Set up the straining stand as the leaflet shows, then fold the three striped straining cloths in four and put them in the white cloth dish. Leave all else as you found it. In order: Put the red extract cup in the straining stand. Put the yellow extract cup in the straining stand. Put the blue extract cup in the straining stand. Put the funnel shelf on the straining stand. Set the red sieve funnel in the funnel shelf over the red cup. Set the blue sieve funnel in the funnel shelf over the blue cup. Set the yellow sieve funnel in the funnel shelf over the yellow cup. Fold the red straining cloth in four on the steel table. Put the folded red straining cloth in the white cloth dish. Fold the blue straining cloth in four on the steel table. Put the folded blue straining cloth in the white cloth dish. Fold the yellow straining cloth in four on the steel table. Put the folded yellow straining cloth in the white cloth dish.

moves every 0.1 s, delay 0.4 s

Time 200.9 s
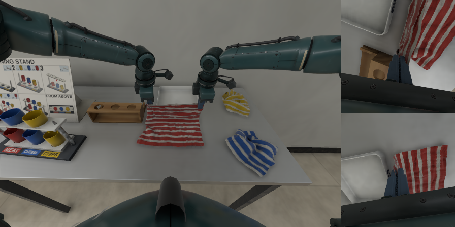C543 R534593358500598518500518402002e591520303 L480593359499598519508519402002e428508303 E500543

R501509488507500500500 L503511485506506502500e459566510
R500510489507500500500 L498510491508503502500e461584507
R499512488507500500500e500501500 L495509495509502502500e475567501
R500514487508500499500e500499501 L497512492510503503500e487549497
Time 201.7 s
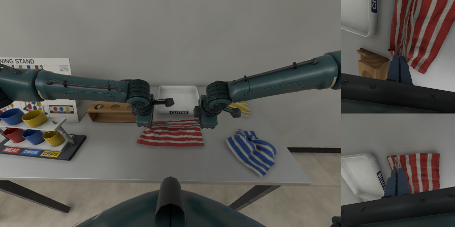C543 R534602345500590543500543410002e598518299 L480602346500590543493543410002e409536304 E500543

R501512490508500500500 L500512490508504503500e498523494
R501511491507500500500 L500511492507504502500e499516495
R500509492506500500500 L499510494505503502500e499514495
R500506494504500500500 L500507495504502502500e499514495
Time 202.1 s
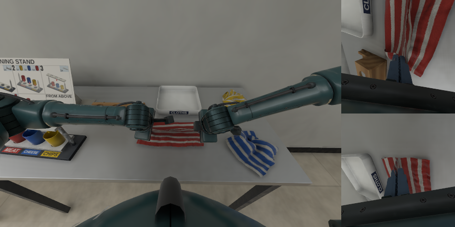C543 R534609339500583556500556417002e599526301 L480608341499583556484555418002e406553301 E500543

R500505496503500500500e501512501 L500505496503501501500e500511496
R500503498e502511500 L500502498502501501500e500506498
L500501499
hold
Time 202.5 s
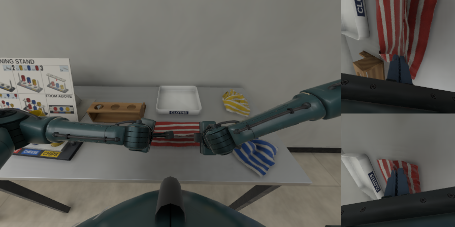C543 R534613335499576565500565424002e599533302 L480613337500577564478563425002e406561299 E500543

hold
R501500500 L500499501500500500522
L501498503e499505498
L501497504e500508497
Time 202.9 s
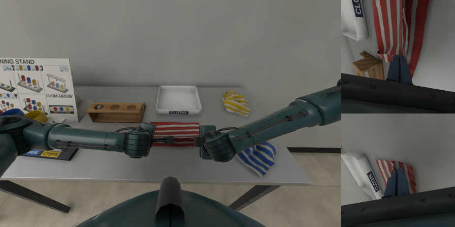C543 R534615334499575567500567425002e599536302 L480614336499574567476565428002e406564298 E500543

L501497503e500507497
L501497503e500506498
L500498503e500507497
R499500500501500500500 L497499501e497505496
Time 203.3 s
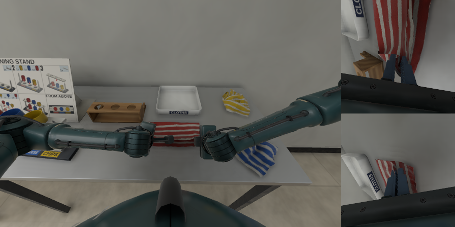C543 R534615334499575566500566425002e599536302 L480614336499574567476565428017e406565297 E500543

L493499500500501501500e493504494
L489500500500503502500e489505490
L485499500499503502500e486507486
L483499500499503502500e485506485
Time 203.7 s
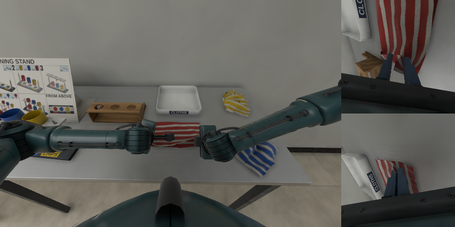C543 R534615334499575566500566425002e599536302 L480613338499575567476565428024e406568296 E500543

L481499500499503503500e484505484
L481499500499503503500
L482499500499503503500
L485499500499503502500
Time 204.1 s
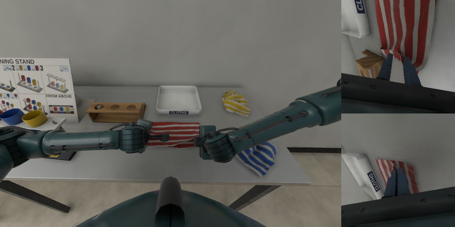C543 R534615334499574567500567426002e599536302 L476612338500575566472563428024e401571292 E500543

L488500500499502502500
L491500500
L494500500500501501500
L497500500
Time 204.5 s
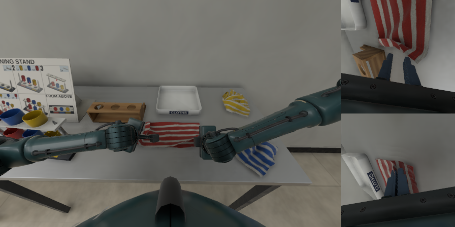C543 R534615334499574567500567426002e599536302 L467612338500576565466561428024e394571286 E500543

hold
hold
hold
R501499501500500500514 L500498501499502501500
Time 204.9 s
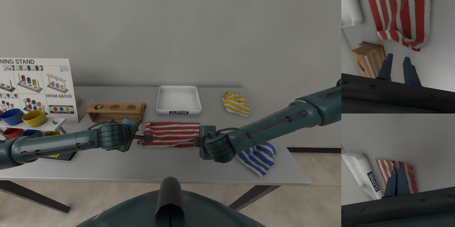C543 R534615334500574567500567426002e599536302 L463612338500577564463560429024e391569283 E500543

R501498502 L501496501498504503497
R500498503 L503494502497506504500
R500498503 L504493503496508505500
R500498502 L504491504495510507496
L505491503494511508493
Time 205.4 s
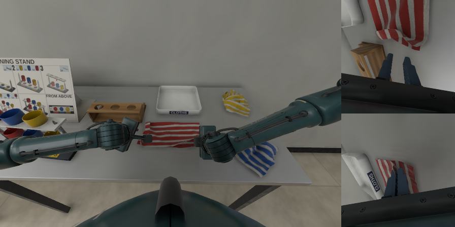C543 R534615334499574567500567426005e599536302 L463612338500577564461559429024e391568283 E500543

R503500499 L505490503494511508500
R506500498 L505490504494511508500e506485512
R510499496e513503492 L506492505494512508500
R513498495499500500503e520509487 L507495506494513508496
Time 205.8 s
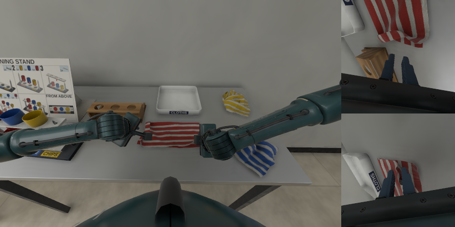C543 R534614335499574567500567426016e599535302 L464609339501581559449551431017e392565286 E500543

R515497494498499499500 L508499507494513507500
R517495495497498498508 L510503508494512507500
R516491498493495496500e519490483 L510504509494512507500
R516488501490493495506e517488482 L510504509494513506500
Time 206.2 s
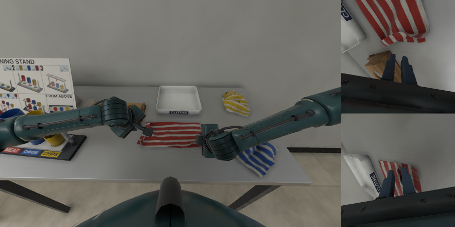C543 R537613334500574567500567426016e603536300 L467604341500586551431537438014e395559291 E500543

R514486502489492494500e513484485 L510504508494513506500
R512486502488491494503 L509504509494513506503
R506489506490490495500 L509504509494513506503
R501491509491488495504 L510504509494513507494
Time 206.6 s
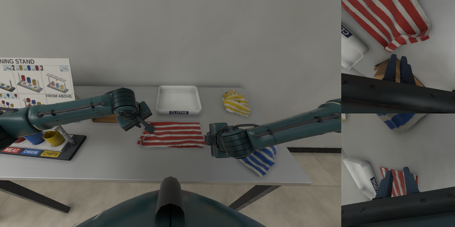C543 R544611332500578562506562422025e611535293 L471605344499590543417523450010e400557296 E500543

R498492511492487495500 L509504509494512507500
R497492511493487495503 L509504509494512506495
R497493511493487495500 L509504509494513506500
R497493511492487495503 L509503508495513506500
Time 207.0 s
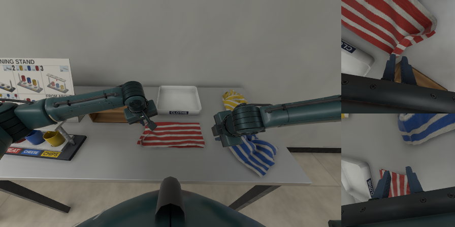C543 R549605334499588548521547415034e615528288 L475607348499594534407511466013e406556301 E500543

R497493511493487496500 L508504507495511506500
R498493510494488496503 L506507506496509505500
R499494509494489496500 L504512503498505503500
R498494508494490497500 L501515501
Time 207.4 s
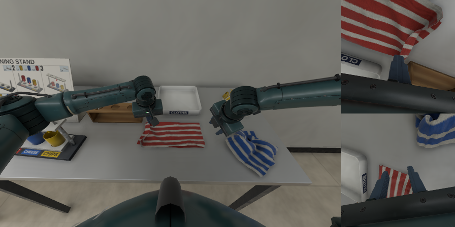C543 R548602339498593537542534416041e613523289 L479609352495597525401499485000e415554305 E500543

R499495507495492497500 L500514501
R499496506496493497503 L500510501
R499497505497494498500e493496504 L501506500
R499497504498495498500
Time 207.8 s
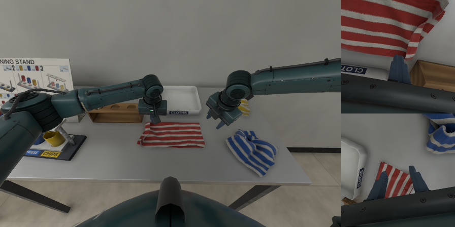C543 R546599343498596527558523422047e609521292 L482612355491597521400491498000e421555308 E500543

R500497503498496498500
R500498502
R500500501499499500500
hold
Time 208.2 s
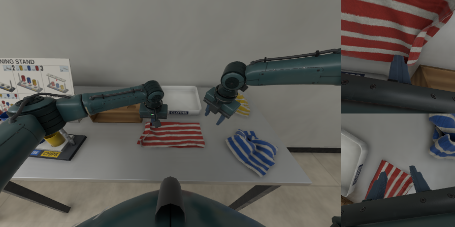C543 R546597346499598519568515428050e605520294 L482617355491597521400491498000e422557307 E500543

R500500500
hold
hold
L499502500
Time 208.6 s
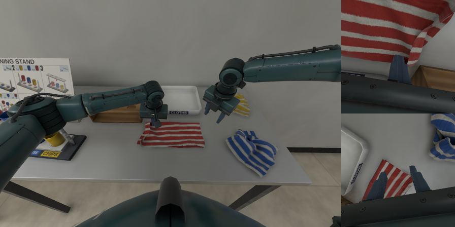C543 R546596347500599517571512431050e604519295 L482617355491597521400491498000e422557307 E500543

L499504501
L500505501
L501505501
L500505500
L500504500
hold
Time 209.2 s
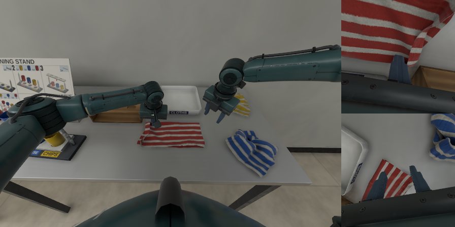C543 R546596347500599517571512431050e604519295 L482618355491597521400491498000e422557307 E500543

hold
hold
L500501500
L500502500500501500510
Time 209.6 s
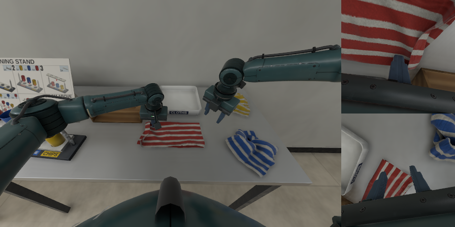C543 R546596347500599517571512431050e604519295 L482620355491597521400491498000e422558307 E500543

L499501500500501500508e498497500
L497500500500500500510
L496500500
L496500500500500500508
L496500500
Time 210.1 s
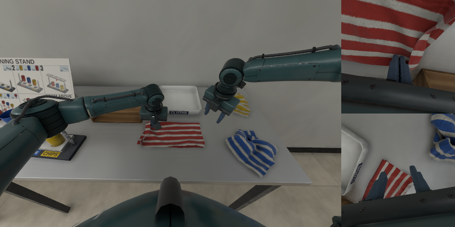C543 R546596347500599517571512431050e604519295 L482620355491597521400491499007e422559307 E500543

L497500500500500500506
L497500500
L496500500500500500506
L496500500
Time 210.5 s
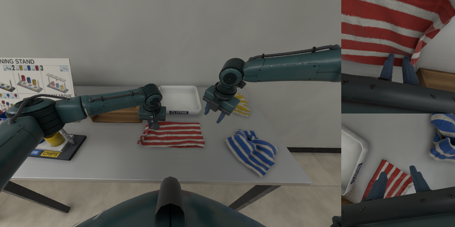C543 R546596347500599517571512431050e604519295 L480620355491597521400491499019e421558307 E500543

L496500500500500500507
L496500500
L497500500499500500506
L497500500
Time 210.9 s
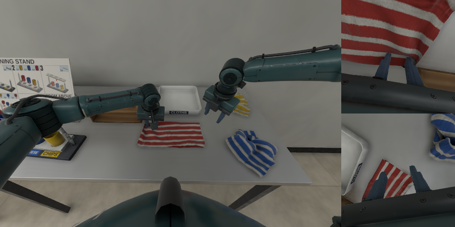C543 R546596347500599517571512431050e604519295 L479620355491597521400491499031e419558307 E500543

L496500500500500500507
L496500500
L496500501500500500506
L497500501
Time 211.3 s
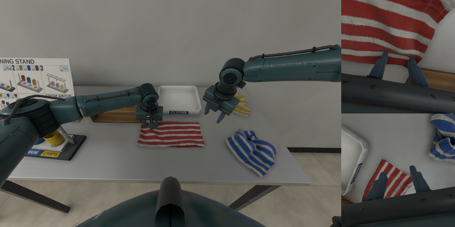C543 R546596347500599517571512431050e604519295 L477620355491598520400491499044e418557306 E500543

L497500500500500500507
L496500500
L496500500
hold
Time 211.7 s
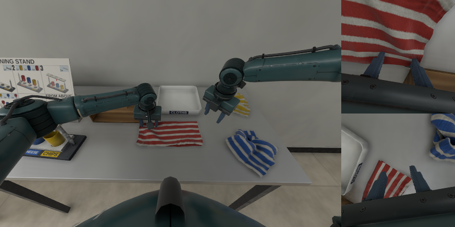C543 R546596347500599517571512431050e604519295 L475620355491598520400491499057e417557306 E500543

hold
hold
R498500502500498499500 L500497499500500500497
R496501504500495499500 L500493498
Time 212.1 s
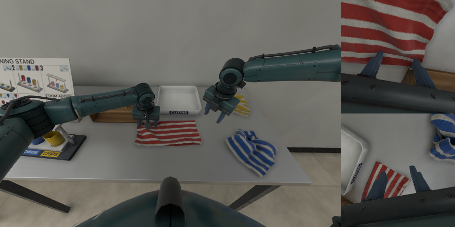C543 R546596347500599517571512431050e604519295 L474619355491598520400491499063e415557305 E500543

R493502505499492499500 L500489497
R491502507498489498503 L501486496
R488502508498487498500 L502483494
R486503509498485498500 L504482492500499500497
R483505510498485498500 L509487488501499499500
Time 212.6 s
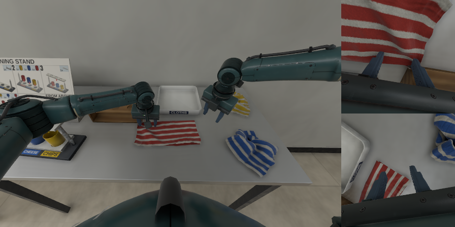C543 R545596348500599517575511434050e603520296 L474617355491598520400491499060e415557305 E500543

R480507511497485499500e478505513 L514493484502499498500e500496500
R478508510497484499500 L516497482502498497500
R477507510497484499500 L517498481503498497500
R477508510496485499500 L518499480503498497500
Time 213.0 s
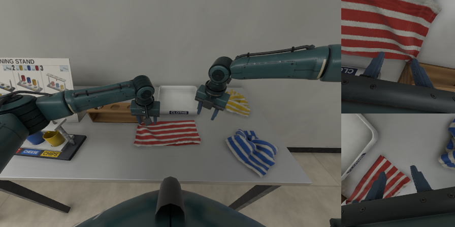C543 R539597352500599513587507451053e598521300 L476610352492597521400492498057e414554305 E500543

R477508510497485498500 L518499480502498497496
R474508508497486499500 L518498482502499497500
R473508505497488499500 L516498485502499498500
R469508503497490500500e469508507 L516500488
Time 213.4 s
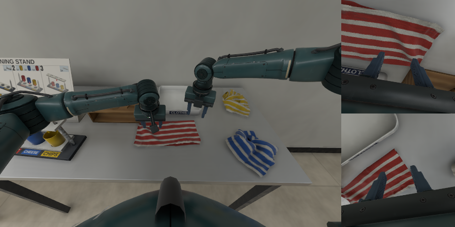C543 R529601356499600508596503473053e587525306 L483609343495597525400496495057e414554305 E500543

R465507500497492500500 L515501491
R463508499497493500500 L515501492
R464508498497494500500 L514501493
R472510498498495500500 L512505495
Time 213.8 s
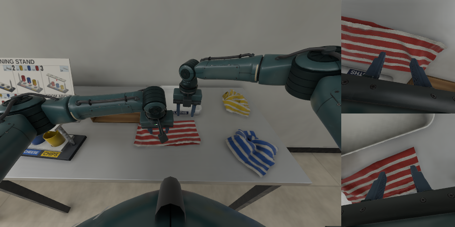C543 R517604359500600502600500493053e575530311 L490608336498596528400500493053e417555306 E500543

R479514499499496500500 L509510496
R489517500 L505515497
R496518500500499500500 L501517499e501505499
R500516501 L500515500
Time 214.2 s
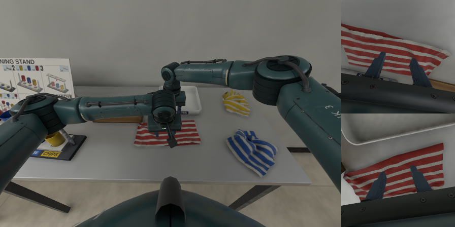C543 R501608358500600497600500504053e559535313 L497609333498596528400500493053e423557308 E500543

R500512500 L500511500
R500506500 L500506500
hold
L500500500
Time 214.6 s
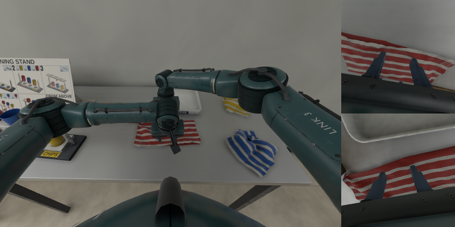C543 R497615358500600496600500507053e552541313 L499615332498596528400500493053e425559308 E500543

hold
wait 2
R500499500
hold
hold
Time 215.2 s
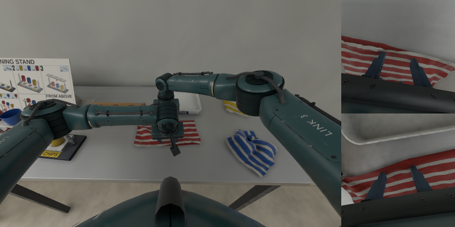C543 R497618358500600496600500507053e552543313 L499618332498596528400500493053e425561308 E500543

hold
R500502500e498497500 L500502501
R500505500 L500504501
R499506500 L500506501
R499507500 L501506501
R500507500 L501506501
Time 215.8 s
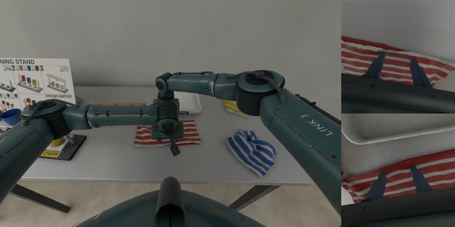C543 R497617358500600497600500507053e552543313 L499618332498596528400500493053e425561308 E500543

R500505500 L500505501
R500505500 L499503501500500500497
L499503501499500500509
hold
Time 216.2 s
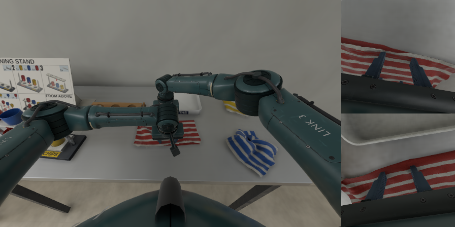C543 R497620358500600496600500507053e551543313 L499619332498596528400500493053e426562307 E500543

hold
L500503500500500500500
hold
hold
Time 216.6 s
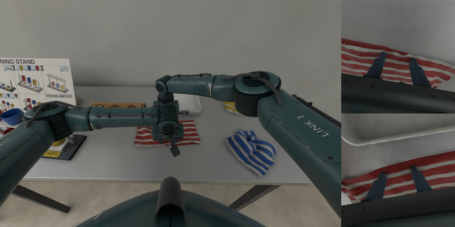C543 R497620359500600497600500507053e551544313 L499620333498596528400500493052e426562308 E500543

R500504500499500500496 L499503500500500500496
R501503500499500500490 L499503500500500500490
L499503500499500500490
hold
L500503500500500500503
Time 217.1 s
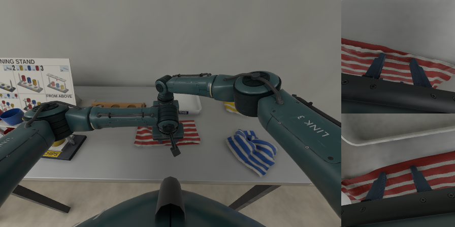C543 R497620359500600497600500507053e551544313 L499620333498596528400500493052e426562308 E500543

R500503500500500500497 L500503500500500500497
R500503500500500500508
hold
hold
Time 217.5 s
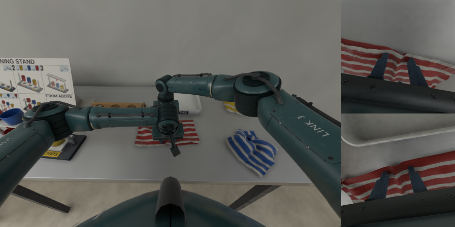C543 R497620359500600497600500507043e551544313 L499620333498596528400500493042e426562308 E500543

R501503500499500500496 L499503500500500500497
hold
hold
R500503499 L500503500499500500500
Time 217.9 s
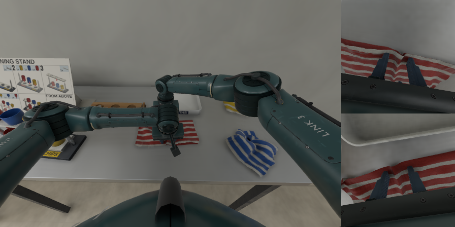C543 R497620359500600497600500507041e551544313 L499620333498596528400500493039e426562308 E500543

R500503499500500500496 L500503500499500500496
hold
L499503500
hold
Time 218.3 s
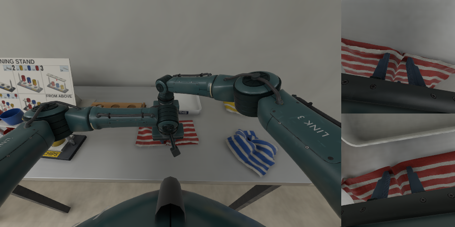C543 R497620359500600497600500507037e551544313 L499620333498596528400500493036e426562308 E500543

R500503500499500500495 L499503500500500500496
hold
hold
hold
R500503500500500500497 L500503500499500500496
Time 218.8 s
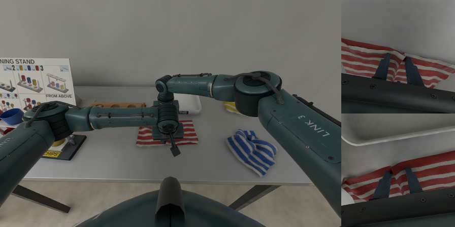C543 R497620359500600497600500507033e551544313 L499620333498596528400500493032e426562308 E500543

R500503500500500500497
hold
R501503500500500500495 L499503500500500500495
hold
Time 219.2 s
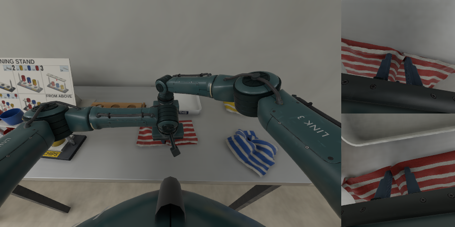C543 R497620359500600497600500507025e551544313 L499620333498596528400500493025e426562308 E500543

hold
hold
R500503500499500500496 L500503500500500500496
hold
